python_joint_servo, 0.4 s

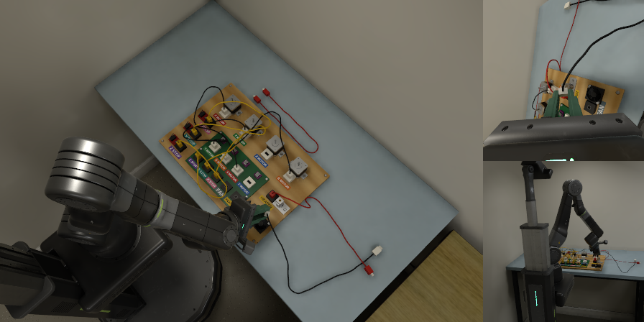R joints 52 30 112 94 30 -58, 410 -268 124, 73 -14 -67, -68 -28 -68, 16. Torso joints 431. Base. Camera 230 -498 1237, 20 32 -93, 74 -67 -7
arm.servo_j([0.916, 0.524, 1.960, 1.635, 0.518, -1.020])
arm.gripper.move(0.016)
torso.move(0.431)
base.move(0.000, 0.000, 0.000)

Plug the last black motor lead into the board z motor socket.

arm.servo_j([0.802, 0.523, 2.027, 1.757, 0.495, -1.559])
arm.gripper.move(0.000)
